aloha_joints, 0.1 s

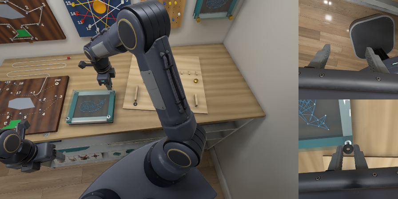R joints -23 43 -19 89 -10 53 -42, 514 -141 93, 0 0 -100, 84 -55 0, 21. L joints -3 9 6 131 -29 47 10, 311 201 121, 0 0 -100, -35 -94 0, 72. Torso joints 511. Base. Head -36 58. Camera 28 -39 690, 43 -31 -85, -59 -81 0
[-0.051, 0.151, 0.103, 2.290, -0.506, 0.823, 0.166, 0.66, -0.397, 0.746, -0.323, 1.560, -0.166, 0.921, -0.736, 0.19, 0.511, 0.000, 0.000, 0.000, -0.627, 1.015]

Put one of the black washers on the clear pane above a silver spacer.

[-0.051, 0.150, 0.103, 2.289, -0.505, 0.823, 0.165, 0.66, -0.397, 0.755, -0.320, 1.560, -0.164, 0.910, -0.731, 0.17, 0.511, 0.000, 0.000, 0.000, -0.625, 1.015]
